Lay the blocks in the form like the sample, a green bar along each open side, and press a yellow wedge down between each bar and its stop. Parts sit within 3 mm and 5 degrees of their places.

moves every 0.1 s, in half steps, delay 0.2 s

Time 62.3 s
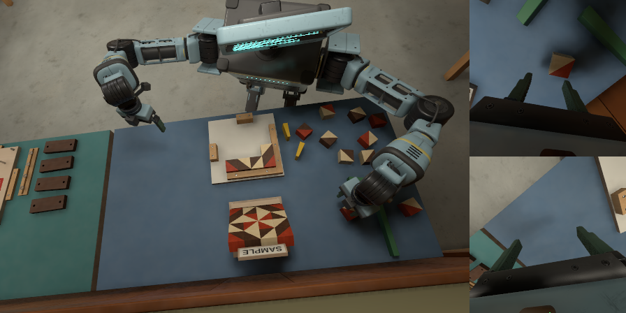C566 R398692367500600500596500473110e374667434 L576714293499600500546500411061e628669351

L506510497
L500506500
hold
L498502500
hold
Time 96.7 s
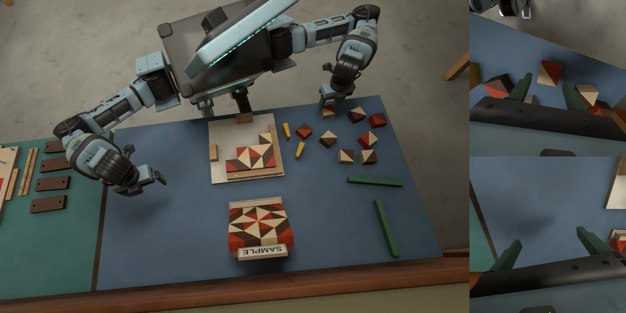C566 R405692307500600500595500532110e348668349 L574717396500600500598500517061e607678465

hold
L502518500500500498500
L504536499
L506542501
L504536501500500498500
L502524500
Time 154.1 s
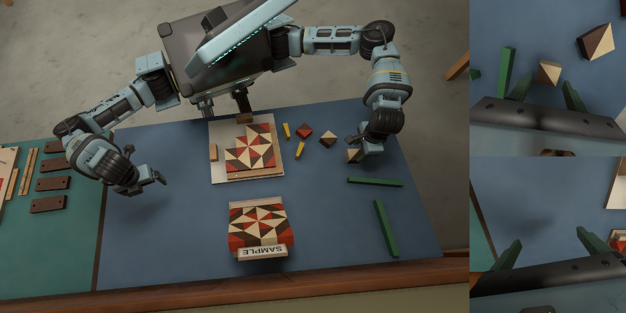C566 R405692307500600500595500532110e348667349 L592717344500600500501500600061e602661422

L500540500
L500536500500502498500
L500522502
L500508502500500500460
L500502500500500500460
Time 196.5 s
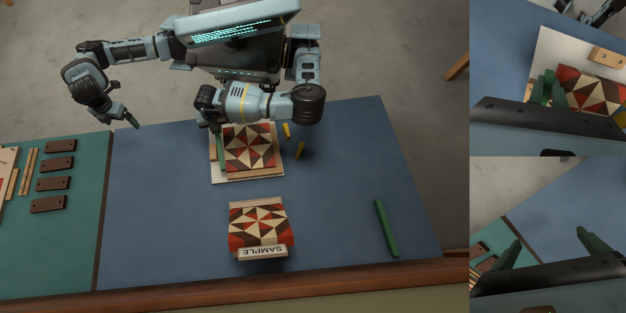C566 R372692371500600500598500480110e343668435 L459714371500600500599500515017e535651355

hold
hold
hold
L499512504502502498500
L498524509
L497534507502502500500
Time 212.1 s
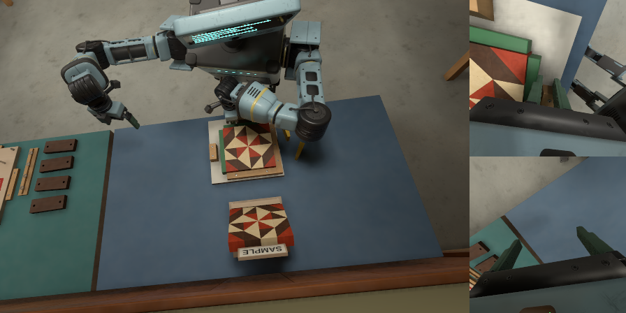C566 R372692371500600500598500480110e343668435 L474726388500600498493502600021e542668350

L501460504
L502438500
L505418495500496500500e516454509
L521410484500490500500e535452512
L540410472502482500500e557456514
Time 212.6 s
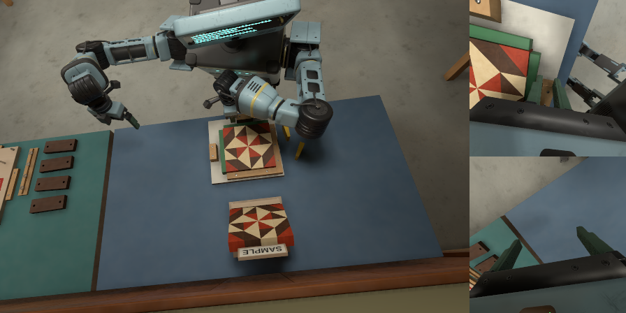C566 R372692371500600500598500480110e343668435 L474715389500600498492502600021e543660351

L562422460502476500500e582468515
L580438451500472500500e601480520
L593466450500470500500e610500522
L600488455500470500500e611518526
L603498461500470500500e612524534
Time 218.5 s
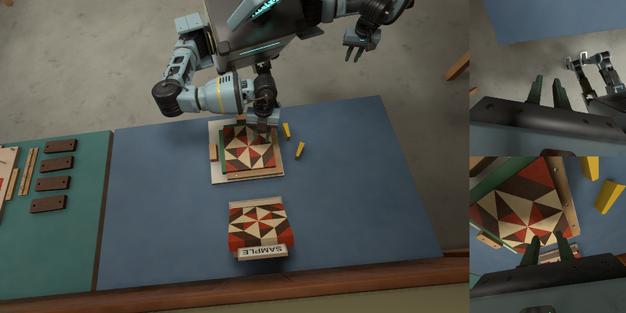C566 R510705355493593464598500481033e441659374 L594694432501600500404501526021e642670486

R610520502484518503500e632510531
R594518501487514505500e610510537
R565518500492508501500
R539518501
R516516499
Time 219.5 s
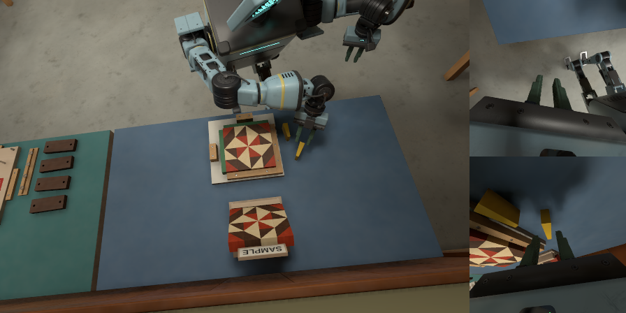C566 R543714355482587453594500465033e475664382 L594694432501600500404501526021e642670486

hold
R500528500
R502558500498500500500
R502568502
R504558501498500498500
R502538502e502514500
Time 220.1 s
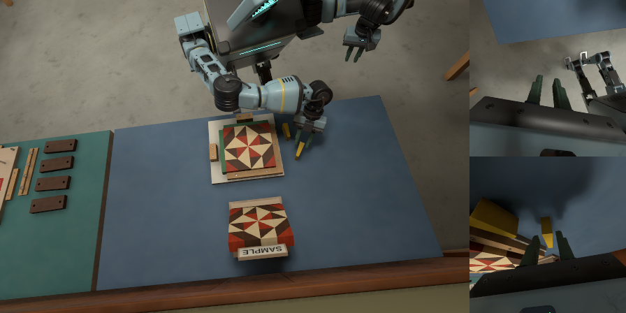C566 R543724355482586453594500465033e476669381 L594694432501600500404501526021e642670486

R500516500500500500467
hold
R500502500
hold
R500498500
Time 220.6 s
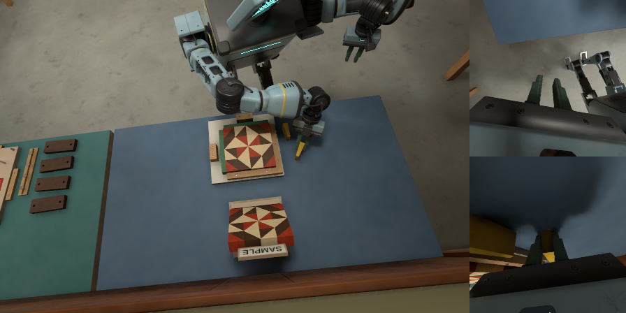C566 R543729355482586452593499464019e477671381 L594694432501600500404501526021e642669486

R500484500
R500462500
R500436500
R498418500502502498500
R491412506509508496500e487452505
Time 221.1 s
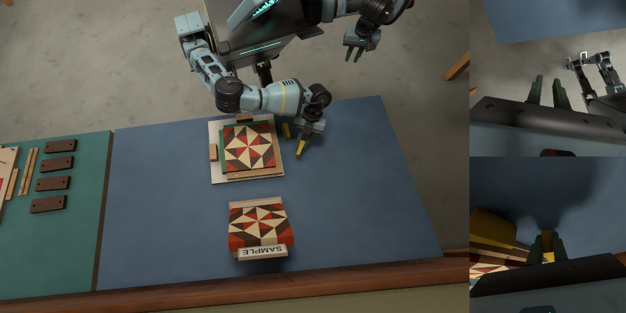C566 R544721356483586452594499465019e476667381 L594694432501600500404501526021e642669486

R482418511517512493500
R469438522526518485500
R456466528533526480500e439484479
R447488532536528477500e424492473
R446498536538528475500e409508470
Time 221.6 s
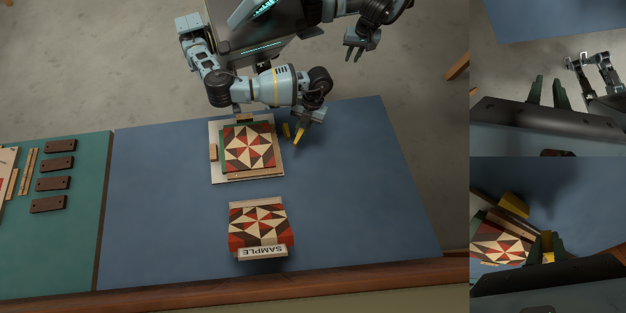C566 R537703360488595471587497451019e467659379 L594694432501600499404501526021e642670486

R446502538537530471500
R446504536535530469500
R445502534533530468500
R447500534530528466500
R449498534528528464500
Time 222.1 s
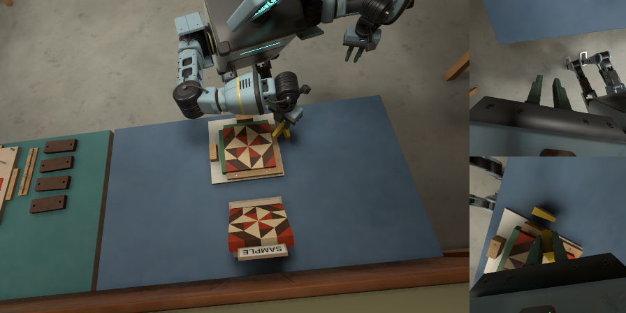C566 R522703370513599503570493429019e440665373 L594694432501600499404501526021e642670486

R451498533526528463500
R451498531523530461500
R451496529521528460500e376540535
R450494527517528458500e378540547
R450492526515528459500e379542559
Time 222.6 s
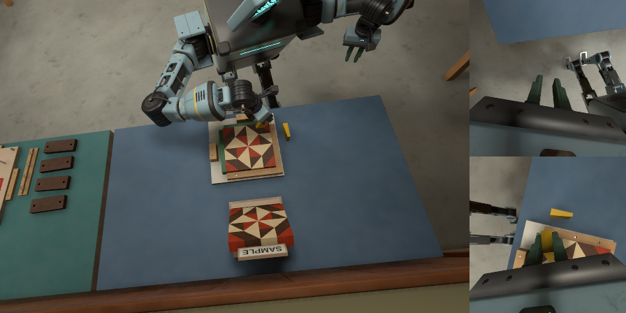C566 R509702379550585515545489411019e407677377 L594694432501600500404501526021e642669486

R449492524512528457500e380538575
R451490523510528457500e384522588
R453494521507524462500e401514591
R460496515504518469500
R472502511502512479500
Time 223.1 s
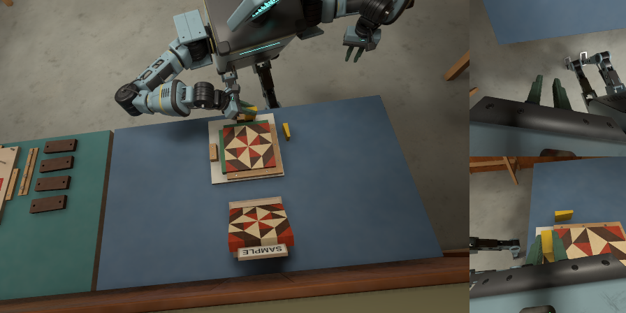C566 R495700385582558505515486402019e377685398 L594694432501600499404501526021e642670486

R483510507
R492512503
R498510500500500500500
hold
R500502500
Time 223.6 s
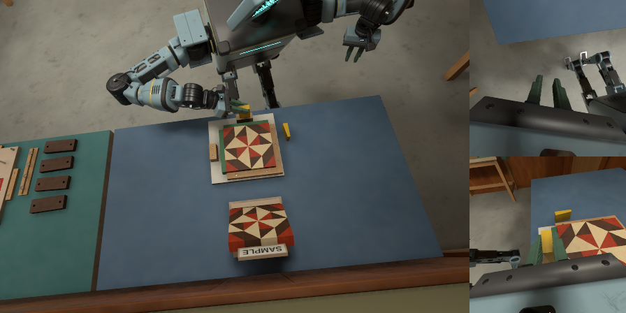C566 R491702387587550501509486401019e369686408 L594694432501600500404501526021e642670486

R500502500
hold
hold
hold
R499510496498500500500
R499520494
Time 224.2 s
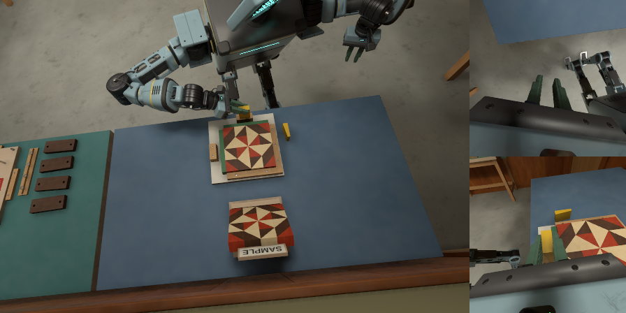C566 R491702387587550501509486401019e369686408 L594694432501600499404501526021e642669486

R499526496498500500500
R500530498
R500532500
R500534498
R502530498
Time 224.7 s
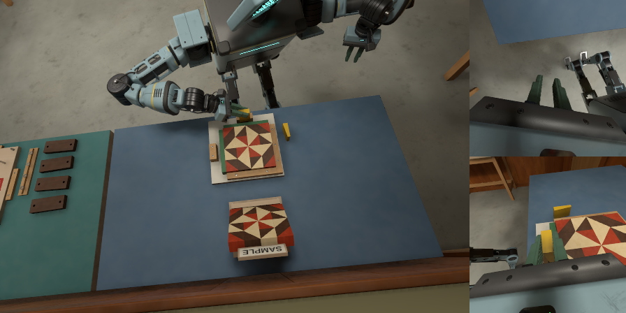C566 R491709386587550500509485402019e369688408 L594694432501600499404501526021e642669486

R502522498
R500516498
R500512500
hold
R500504500502500500514
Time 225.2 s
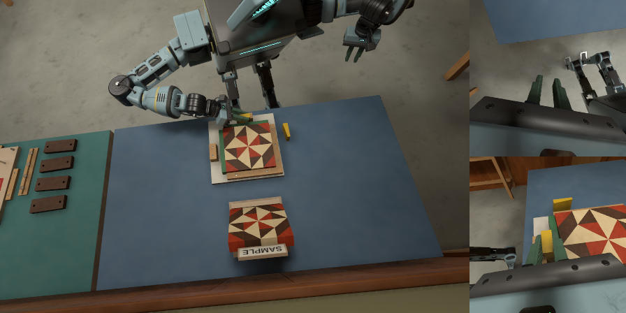C566 R491714386587550500509484402019e369689408 L594694432501600499404501526021e642669486

hold
R500502500500500500500
hold
hold
hold
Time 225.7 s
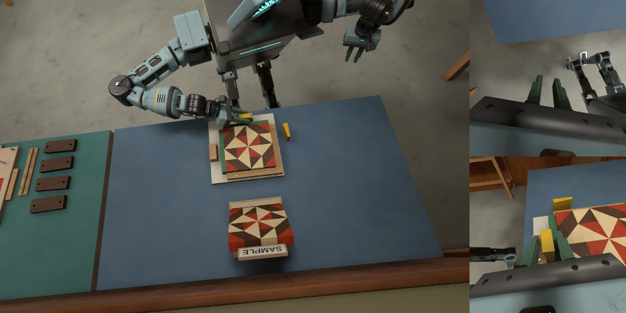C566 R491715386587550500509484402033e369690408 L594694432501600500404501526021e642670486

hold
hold
R500484500
R500464500
R500444500
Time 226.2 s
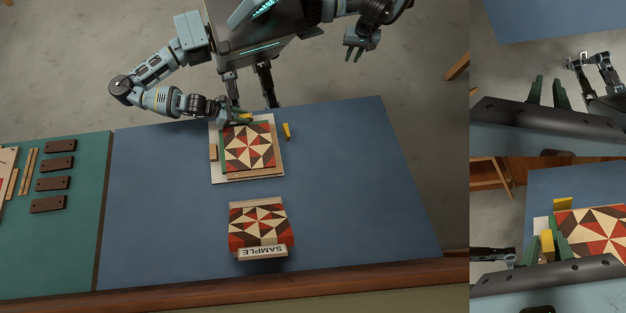C566 R491715386587550500509485402033e369689408 L594694432501600499404501526021e642669486

R502434500501498504500
R506452501500490512500
R511482502498482521500
R517500503494472532500e559492432
R523506502491466540500e579482418
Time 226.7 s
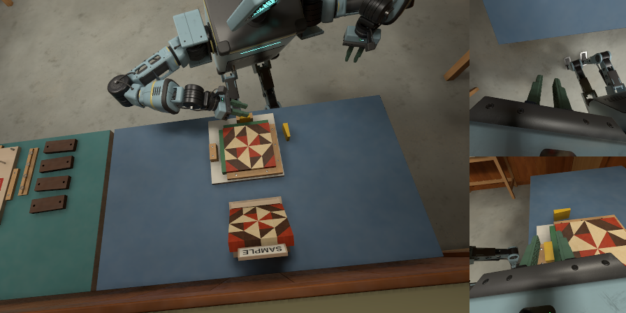C566 R491702386583555504515485402033e374687402 L594694432501600499404501526021e642669486

R525508502486462543500
R525508502484462544500
R524508500479462542500
R526508497477462541500
R526506495473462540500
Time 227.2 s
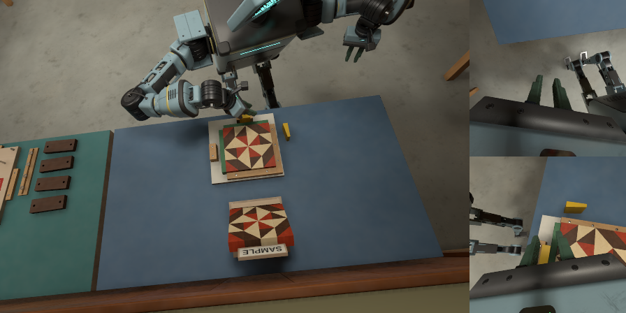C566 R498703386553583519550488414033e398680381 L594694432501600499404501526021e642670485

R525504493470464536500
R527504491468464534500e596450478
R529502491465462531500e589452488
R528500489462462527500e582458495
R530500488460462526500e582458501
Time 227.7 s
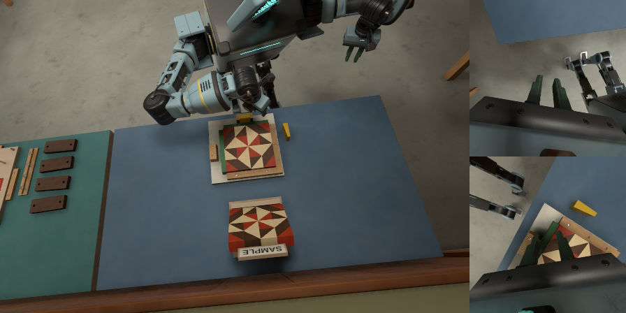C566 R505704385514599506580492441033e425668373 L594694432501600500404501526021e642670486

R532500488459464522500e570454507
R534498488459464518500e560442515
R534498486456462516500e554446518
R536494487455462512500e548458518
R538494487455462508500
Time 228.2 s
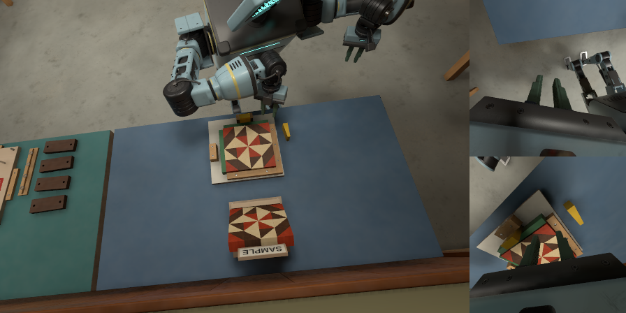C566 R514704381496595469597496475033e444655375 L594694432501600500404501526021e642670486

R540494486454462504500
R543494488455462500500
R541494490457464498500
R533502494465472496500
R526516497477480496500e520496507
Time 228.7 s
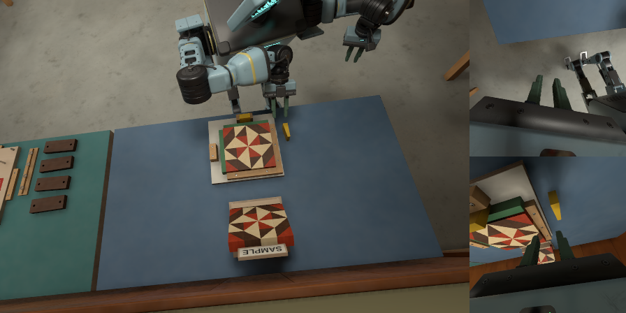C566 R525703378508573433599499512033e454649379 L594694432501600500404501526021e642670486

R516538499487490496500
R508554499
R502552500500500500500
R500538500
R500520500
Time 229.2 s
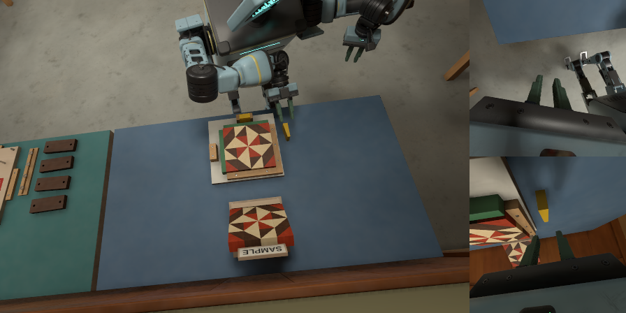C566 R530711377519561423597500524033e459653379 L594694432501600500404501526021e642670486

hold
hold
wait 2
R500528502
R502554502500500498500e518528497
R504562499e522534498
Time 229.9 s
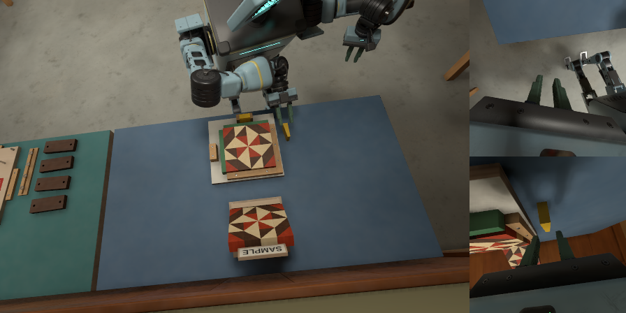C566 R530715377519562423597500524033e460656378 L594694432501600499404501526021e642670486

R504554499e520534498
R500534500e512522500
R500514500500500500467
hold
R500500500
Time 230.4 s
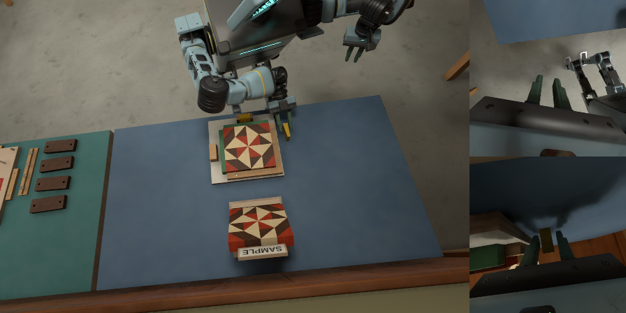C566 R531728377519561423597499523032e464663377 L594694432501600500404501526021e642670486

hold
R498498500
R498482500
R500462500
R502438500
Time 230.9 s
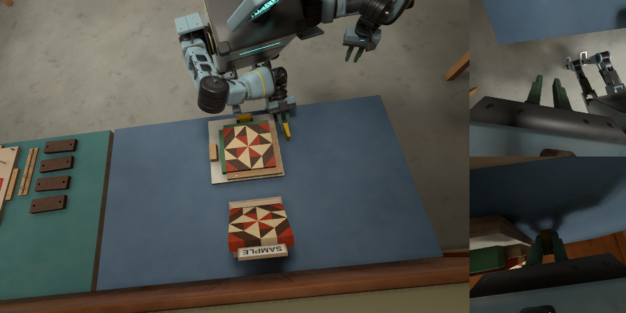C566 R531727377519561423597500524019e464662377 L594694432501600499404501526021e642670486

R500420498e477450508
R489412496508502501500e458448506
R478418492519502503500e439456501
R461442485529500505500e417476493
R446468482538500507500e404496487
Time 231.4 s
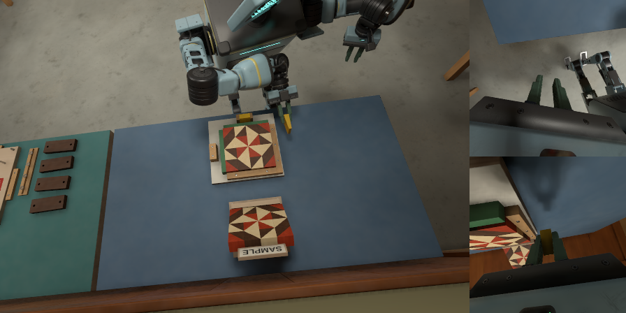C566 R528707376518567428597499523019e454650378 L594694432501600499404501526021e642670486

R437490479544502506500e402512488
R433502478544502506500
R431506476544500506500
R429504477546500508500
R429504479546502508500
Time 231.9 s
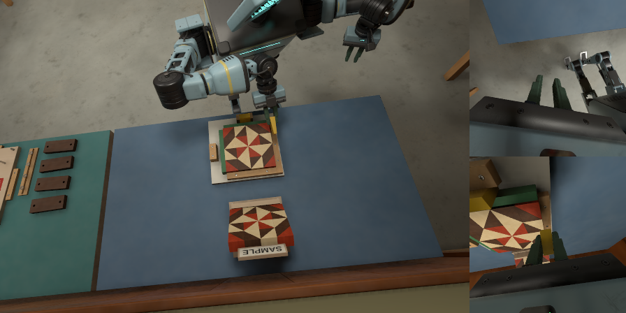C566 R511703371514590459598495522019e428654376 L594694432501600499404501526021e642670486

R431502478544502506500
R431502478544502506500
R429502477546500506500e455520508
R431500476545500504500
R431498478543502504500
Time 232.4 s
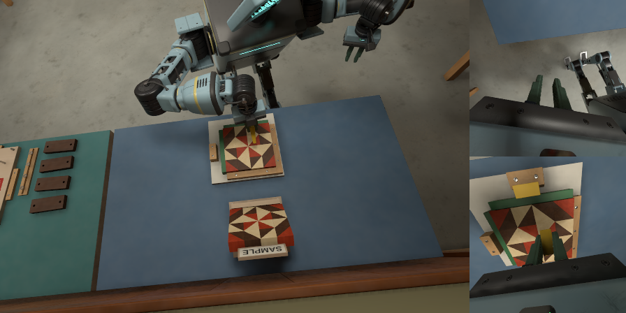C566 R491704365509600501598491518019e412662378 L594694432501600499404501526021e642670486

R431498478544502506500
R431498478544500506500
R431496476545500504500e490516502
R433496476543500502500e498502500
R437496479537500503500e504492499
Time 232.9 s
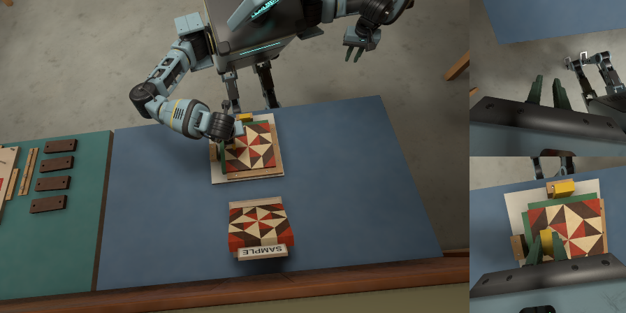C566 R472703359506590542598487513019e406668379 L594694432501600499404501526021e642670486

R448498481529500503500e504488501
R463502486519502503500e502490502
R478508492509500502500e500494502
R489510496e500492502
R498508498e500492502
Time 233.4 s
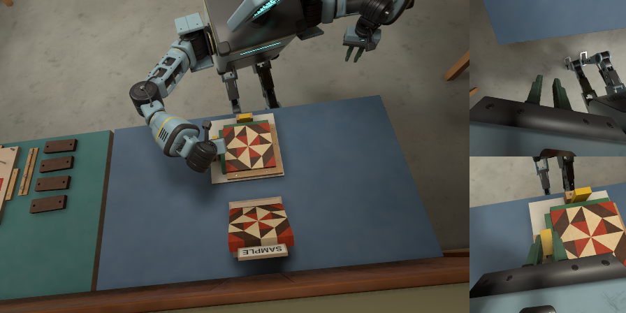C566 R460703355505578562599486509019e406666379 L594693432501600499404501526021e642670486

Re500492502
hold
R500502500
hold
hold
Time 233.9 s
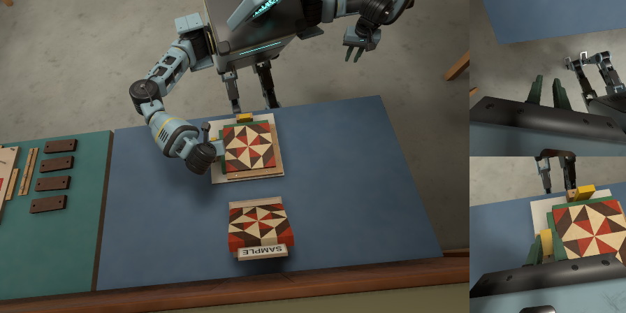C566 R459705355505578562599486510019e407664379 L594694432501600500404501526021e642670486

hold
R500508502
R500516502498502498500
R500524502
R500526502
R500530500
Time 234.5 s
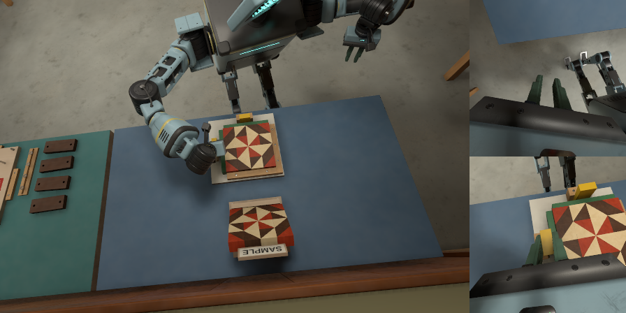C566 R459708355506579561599486509019e405666379 L594694432501600499404501526021e642670486

R502532500
R502530500
R502524500
R500516500
R500512500
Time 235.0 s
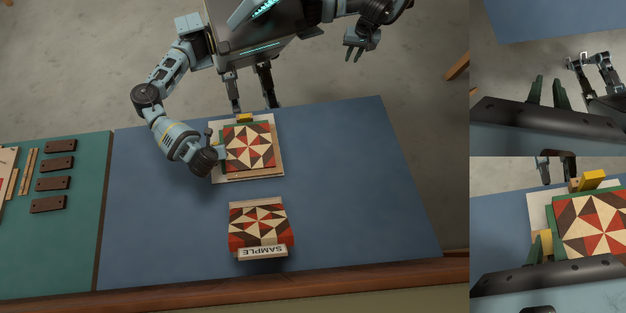C566 R460716355506579561599486509019e405669379 L594694432501600499404501526021e642670486

R500508500
R500506502500500500514
hold
hold
R500498500
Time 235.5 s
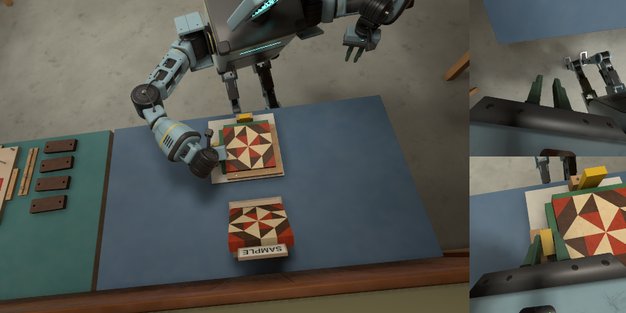C566 R460717355506579562599486509033e405670379 L594694432501600500404501526021e642670486

hold
hold
hold
R500482500
R500460500
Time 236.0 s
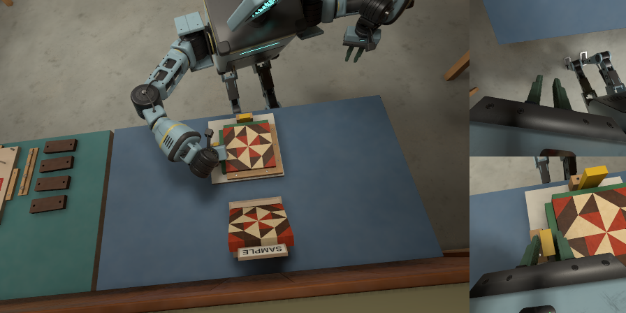C566 R460716355506579562599486509033e405670379 L594694432501600499404501526021e642670486

R500436498e507466503
R501420496498500500500
R500412490490500502500
R498414480482500503500e512442512
R498422468474502503500e513440514
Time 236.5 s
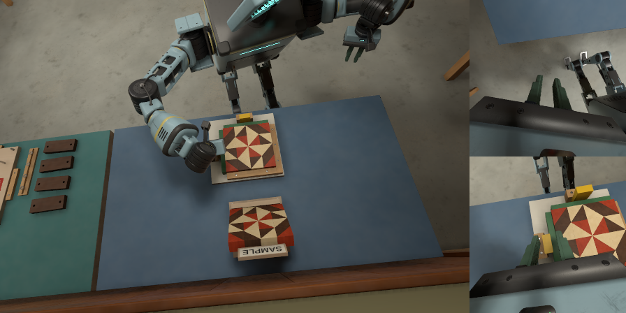C566 R460699354506581559599486509033e406662380 L594694432501600499404501526021e642670486

R499436460468502504500e511452514
R498464458468502504500e508468509
R497490462472502503500
R497500472482500501500
R497502484
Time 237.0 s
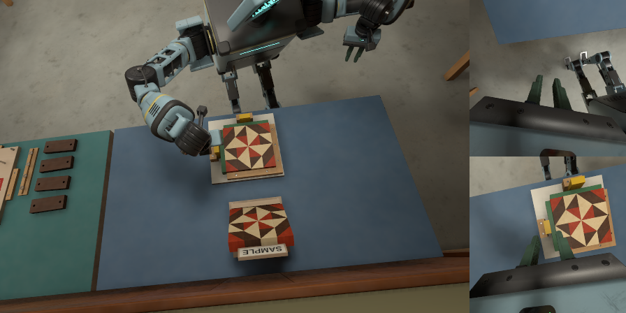C566 R459685343504594534599492510033e409650383 L594694432501600500404501526021e642670486

R501500492498500500500
hold
R500500500
hold
hold
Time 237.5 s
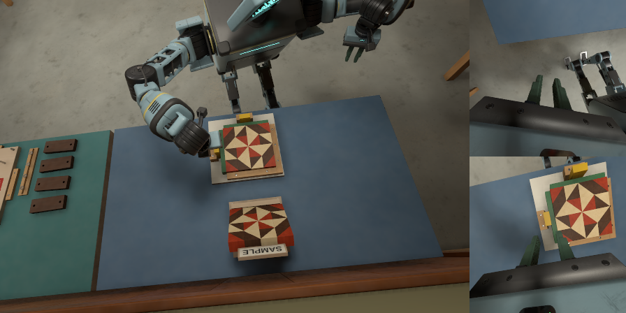C566 R459685342503595532599493510033e410650382 L594694432501600500404501526021e642670486

hold
hold
hold
hold
hold
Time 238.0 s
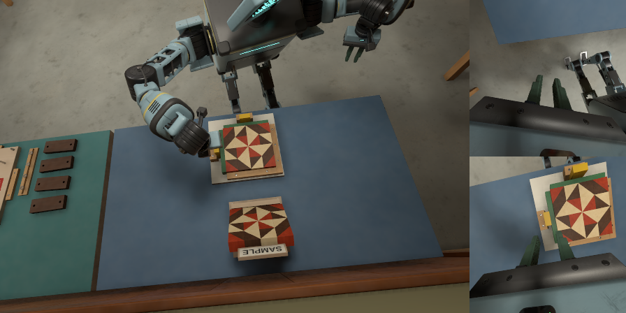C566 R459685342503595532599493510033e409650382 L594694432501600499404501526021e642670486

hold
hold
hold
hold
hold
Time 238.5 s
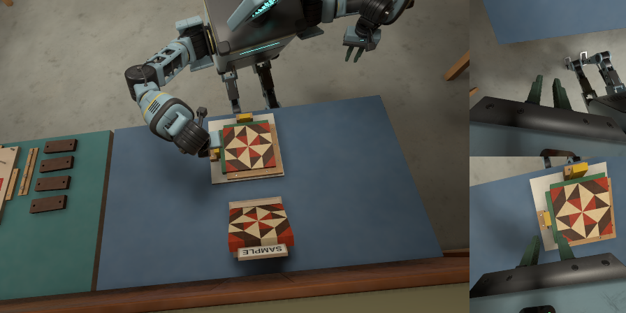C566 R459685342503595532599493510033e409650382 L594694432501600499404501526021e642670486

done
